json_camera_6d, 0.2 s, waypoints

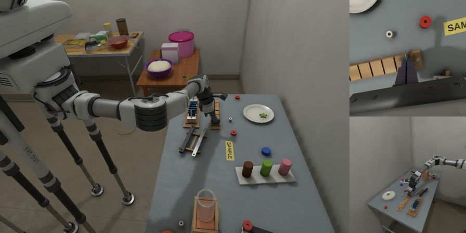R 199 14 1029, 40 73 56, -13 65 -75, 1. Base. Camera 736, -9 -75 -65
{"arm": {"position": [0.199, 0.014, 1.029], "rotation": [0.906, -0.230, -0.356, -0.130, 0.649, -0.749], "gripper": 0.001}, "base": [0.000, 0.000, 0.000]}

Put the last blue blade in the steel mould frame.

{"arm": {"position": [0.189, -0.005, 1.018], "rotation": [0.906, -0.230, -0.357, -0.131, 0.649, -0.749], "gripper": 0.000}, "base": [0.000, 0.000, 0.000]}
